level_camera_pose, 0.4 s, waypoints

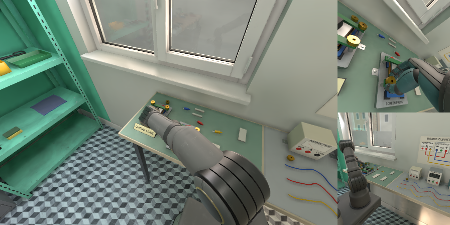R 18 532 383, -2 100 0, 85 1 52, 19, tips 12 22 104, 18 53 105, 3 54 105. Base. Head 26 45. Camera 593, 0 71 70, 100 0 0
R504633346498600500585501552019t500500500i500500500m500500500 B500500500 E500500

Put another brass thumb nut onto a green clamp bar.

R505633346500600500593500463004t504515496i499492498m501495499 E499500
